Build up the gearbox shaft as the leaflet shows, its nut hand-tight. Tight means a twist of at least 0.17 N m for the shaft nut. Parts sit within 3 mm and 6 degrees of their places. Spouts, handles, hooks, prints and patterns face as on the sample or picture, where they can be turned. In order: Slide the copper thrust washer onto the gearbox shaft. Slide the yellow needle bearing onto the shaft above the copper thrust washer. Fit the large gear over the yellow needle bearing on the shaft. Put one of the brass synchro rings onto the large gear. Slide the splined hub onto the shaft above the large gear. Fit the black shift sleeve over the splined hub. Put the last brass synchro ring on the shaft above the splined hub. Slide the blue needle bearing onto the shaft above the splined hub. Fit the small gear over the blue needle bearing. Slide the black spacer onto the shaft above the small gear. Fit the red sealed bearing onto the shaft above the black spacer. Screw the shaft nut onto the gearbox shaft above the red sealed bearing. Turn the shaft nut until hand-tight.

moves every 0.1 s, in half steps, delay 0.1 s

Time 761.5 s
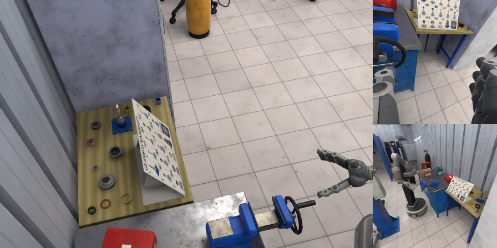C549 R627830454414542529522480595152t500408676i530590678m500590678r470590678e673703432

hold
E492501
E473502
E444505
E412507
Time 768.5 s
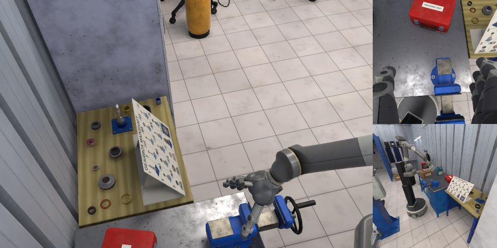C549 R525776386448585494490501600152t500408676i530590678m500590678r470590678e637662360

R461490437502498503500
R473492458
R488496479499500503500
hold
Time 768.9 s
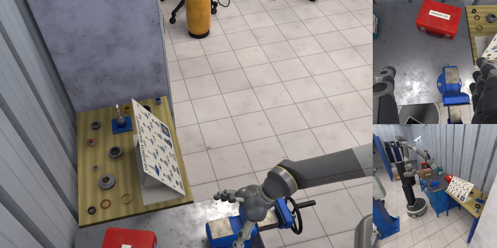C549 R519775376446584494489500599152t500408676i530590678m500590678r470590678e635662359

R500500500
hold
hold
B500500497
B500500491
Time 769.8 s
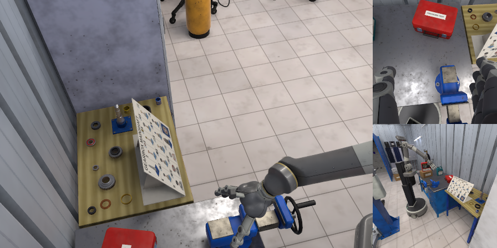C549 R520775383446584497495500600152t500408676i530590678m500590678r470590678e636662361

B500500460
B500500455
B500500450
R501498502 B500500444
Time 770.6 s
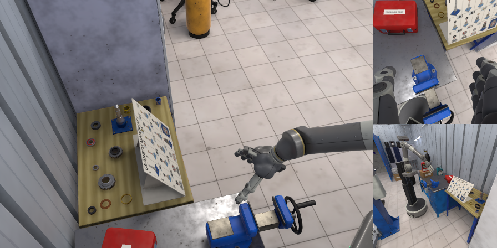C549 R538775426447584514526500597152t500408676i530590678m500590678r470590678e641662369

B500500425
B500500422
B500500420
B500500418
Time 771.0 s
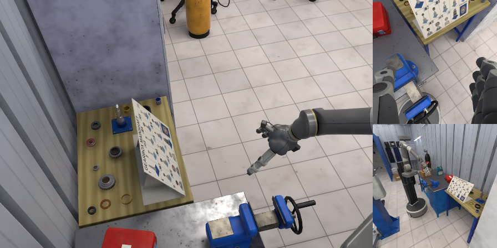C549 R559775453452584526548500588152t500408676i530590678m500590678r470590678e646662373

B500500417
B500500416
B500500416
B500500416
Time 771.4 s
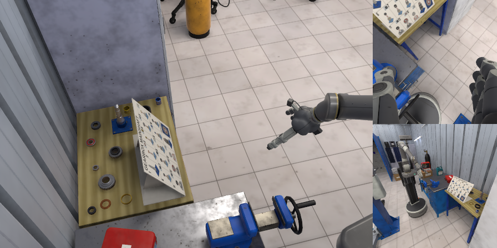C549 R588775476460584537568500573152t500408676i530590678m500590678r470590678e652662377

B500500417
B500500418
B500500419
B500500421
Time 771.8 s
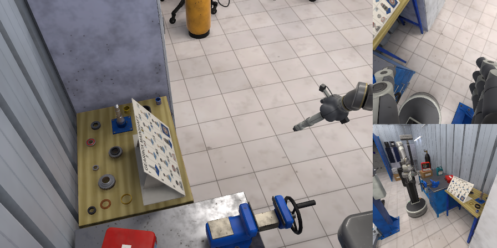C549 R622775490471584546585500553152t500408676i530590678m500590678r470590678e659662378

B500500423
B500500427
B500500430
B500500434
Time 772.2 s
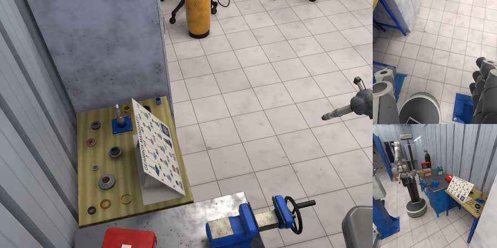C549 R655775496482584551595500533152t500408676i530590678m500590678r470590678e666662378

B500500438
B500500442
B500500447
B500500453
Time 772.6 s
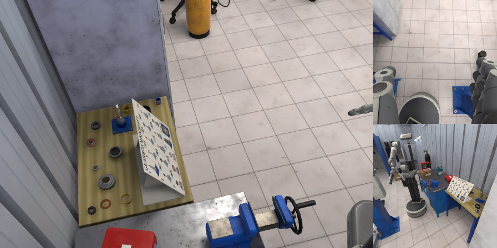C549 R683775494492584554599500514152t500408676i530590678m500590678r470590678e671662377

B500500458
R497500499 B500500463
B500500469
B500500476
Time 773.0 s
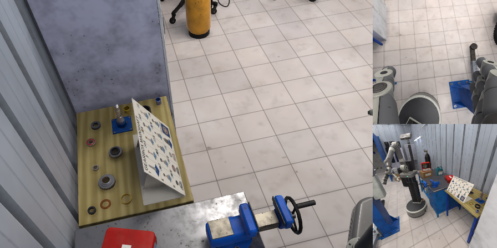C549 R700775491499584555600501502152t500408676i530590678m500590678r470590678e673662376

B500500482
R498500501 B500500488
B500500494
hold
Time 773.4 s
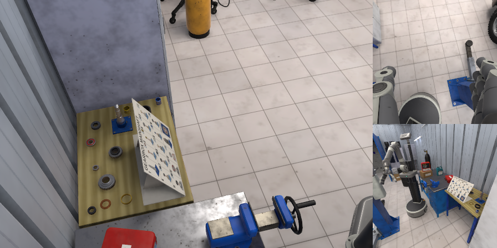C549 R707775489501584555600500497152t500408676i530590678m500590678r470590678e674662375

hold
hold
B501500501
B505500505
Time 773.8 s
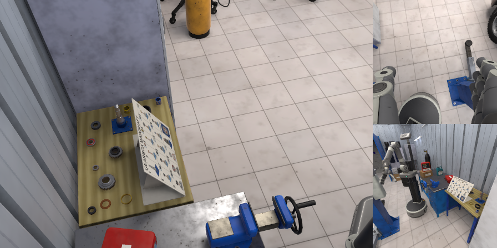C549 R707775489501584555600500497152t500408676i530590678m500590678r470590678e675662375

B509500510
B514500515
B518500519
B522500524
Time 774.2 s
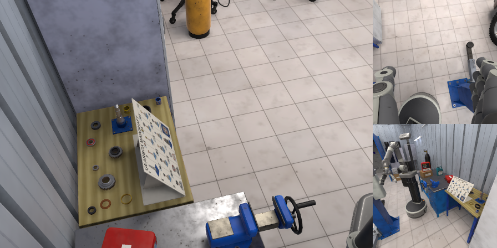C549 R704775495499584555600500501152t500408676i530590678m500590678r470590678e676662381

R498500501 B526501529
B530501533
B534501536
B538501539
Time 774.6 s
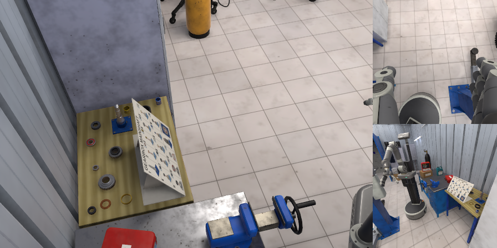C549 R695775511494584554599500511152t500408676i530590678m500590678r470590678e678662394

B542502544
B546502549
B549502551
B552503554
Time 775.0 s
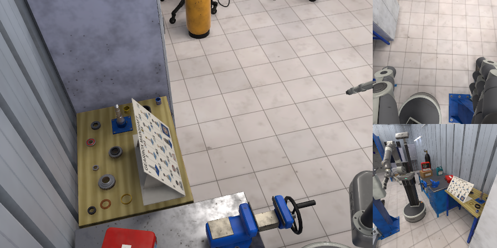C549 R679775532486584553597500525152t500408676i530590678m500590678r470590678e680662414

R498500501 B555503559
B557503560
B560504563
B563504567
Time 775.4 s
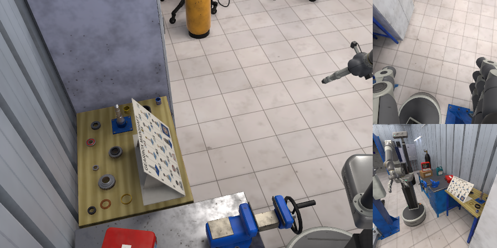C549 R654775555476584549590500543152t500408676i530590678m500590678r470590678e677662439

B566504568
B567505570
B569505573
B570505572
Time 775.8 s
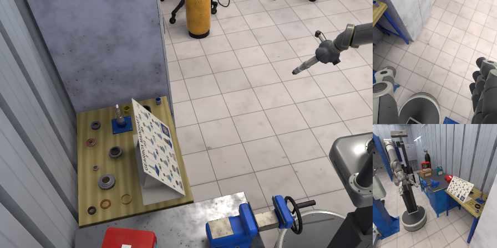C549 R621775576466584543579500562152t500408676i530590678m500590678r470590678e669662468

B572505574
B573506576
B573506577
B574506576
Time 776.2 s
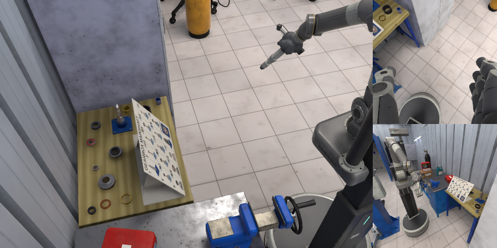C549 R580775590457584533562500579152t500408676i530590678m500590678r470590678e652662497

B574506576
B574506577
B574506576
R499500497 B574506576
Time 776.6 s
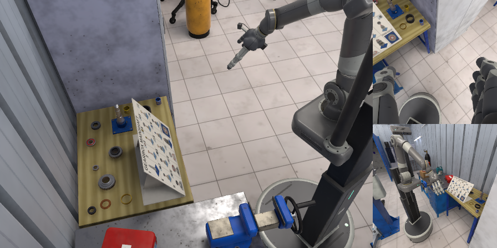C549 R537775594450584522541500591152t500408676i530590678m500590678r470590678e629662521

B573506576
B571506574
B570506572
B569505570
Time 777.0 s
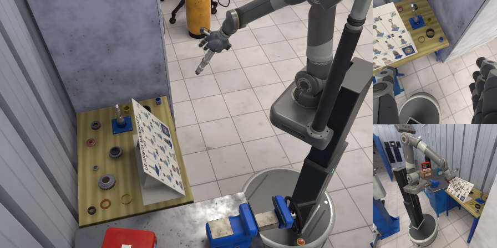C549 R494775587446584510518500598152t500408676i530590678m500590678r470590678e601662538

B568505567
B565505566
B563504564
B561504560
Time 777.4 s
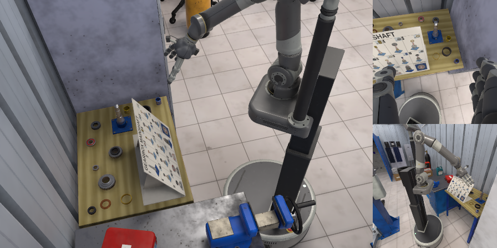C549 R458775572446584498497500600152t500408676i530590678m500590678r470590678e573662548

B559504558
B555503555
B552503551
B549503548
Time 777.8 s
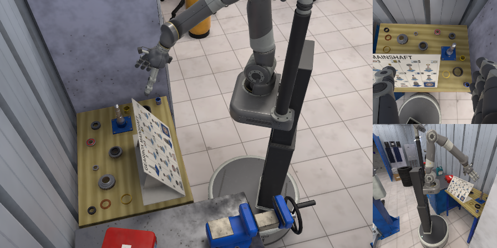C549 R430775554447584488478500598152t500408676i530590678m500590678r470590678e548662551

B546502544
R501500502 B542502539
B539502537
B535501533
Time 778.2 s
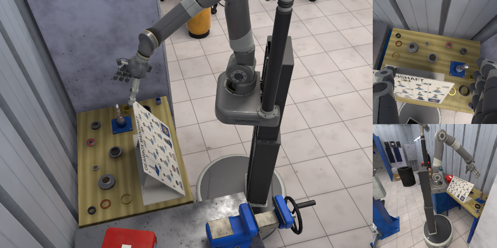C549 R411775536449584480465500594152t500408676i530590678m500590678r470590678e528662550

B531501528
B527501525
B523500520
B519500515
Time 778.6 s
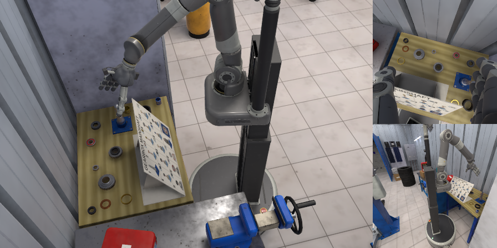C549 R400775524451584476457500590152t500408676i530590678m500590678r470590678e516662548

R500498502 B515500514
B511500511
B506500507
hold
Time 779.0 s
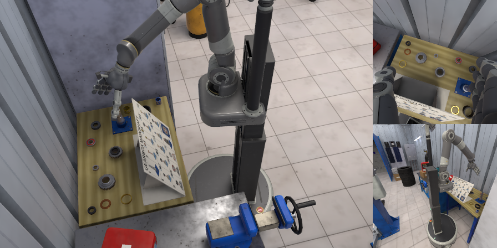C549 R396775520452584475454500589152t500408676i530590678m500590678r470590678e511662548

hold
hold
hold
hold
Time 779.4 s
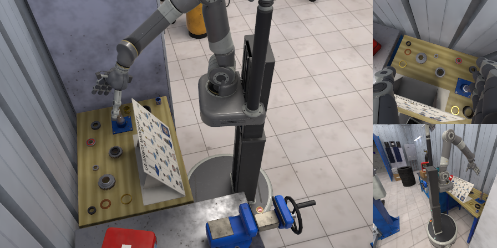C549 R396775520452584475454500589152t500408676i530590678m500590678r470590678e511662548

hold
R500500502
hold
hold
hold
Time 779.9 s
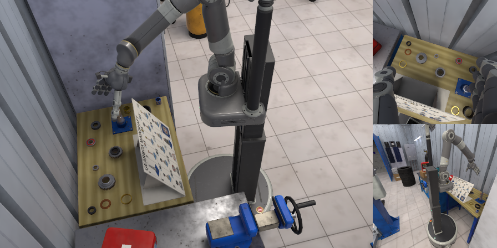C549 R396775520452584474454500589152t500408676i530590678m500590678r470590678e511662548

Ri500503499r500503499
Ri500512494r500512494
Ri500520490r500520490
Ri500529482r500528482
Rr500522485
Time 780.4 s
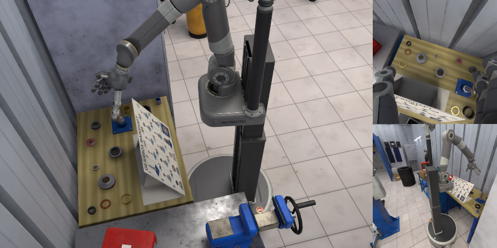C549 R396775520452584474454500589152t500407676i530609669m500590678r470608669e511662548

Ri500515489r500515488
Ri500507494r500508494
hold
Rt500501500m500499500
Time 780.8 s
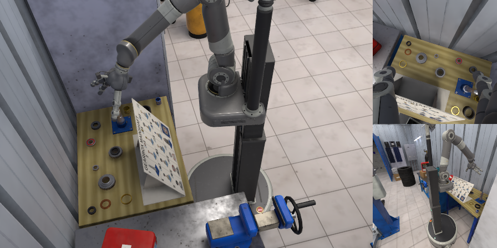C549 R396775520452584474454500589152t500407676i530624658m500590678r470625657e511662548

R497508490500498498500t500509500i500501499m500491500
R490520473502492498500t500512500m500488500
R481536452503488495500t500511500m500489500
R474550433505484493500t500509499m500490499
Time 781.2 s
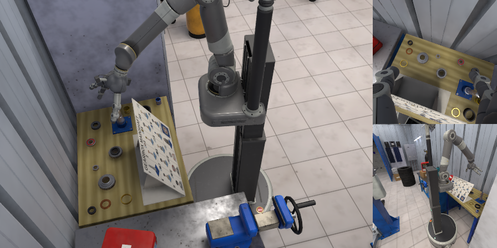C549 R394779514455585473449500586137t500418676i530625657m500579679r470625657e504663548

R473558423507480493500t500508499m500489499
R472558421505480493500t500507500m500489500
R474558421505482493500t500507500m500488500
R476560421505482495500t500507500m500487500
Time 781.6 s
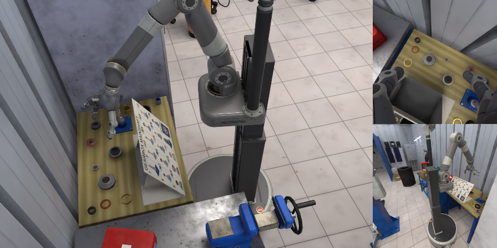C549 R388792497464589471437500578117t500426676i530625657m500566678r470625657e485669543

R478560418505482495500t500507500m500488500
R480560420507482495500t500508500m500488500
R482560422507484495500t500508500m500488499
R484560419506484497500t500509500m500488495
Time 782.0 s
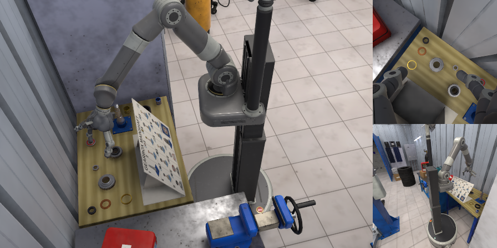C549 R384806479473592472427499568094t500434676i530625657m500551678r470625657e470678533

R484560417506484497500t500510500m500489492
R484558417506486497500t500510500
R486560419506486497500t500510500
R489562423506488497500t500509499
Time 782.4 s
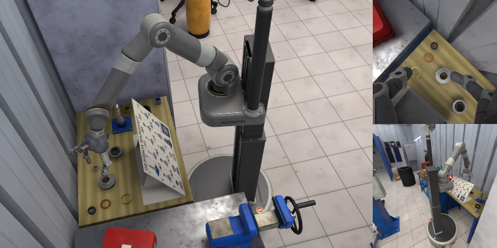C549 R380819461479594473419499559073t500444676i530625657m500540670r470625657e459691520

R491556439506490497500t500511494
R494550460t500506496m500499499
R497532482500496500500t500508500i500497503m500489497r500498501
R499512496t500502497i500501500m500501499r500500499
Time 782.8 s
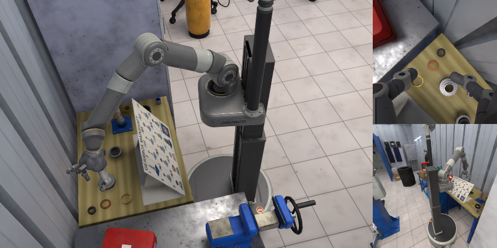C549 R379830451482595475416499555061t500454673i530624657m500538669r470624658e454701512

R500500500t500506499i500499501m500495499r500499500
Rt500513496i500497503m500488497r500495504
Rt500501497i500501499m500502501r500501499
Rt500498496m500507502r500502499
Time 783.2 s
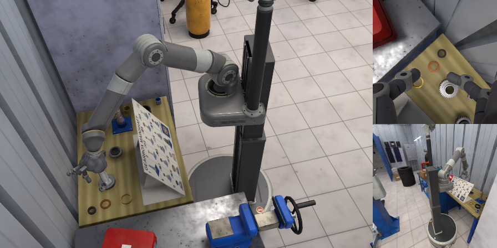C549 R379831451482595475416498554043t500463670i530622660m500529667r470621660e454701512

R500504502i500503497m500510502r500504497
R498522500t500497497m500506500
R496546501
R496570501
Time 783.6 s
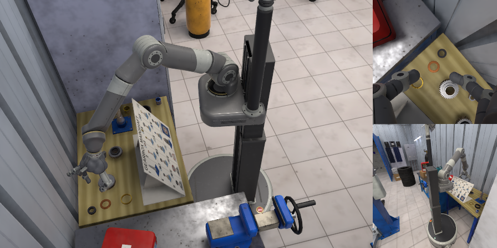C549 R379836451482595475416499554058t500458667i530625657m500540669r470625657e452704511

R498588502t500499500
R501596504
R501598504
R501598504
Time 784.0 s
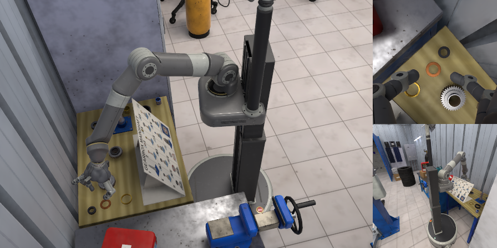C549 R379856452483595475416499554059t500458667i530625657m500540669r470624657e445717508

R503592506
R505572503
R502550502
R500524502
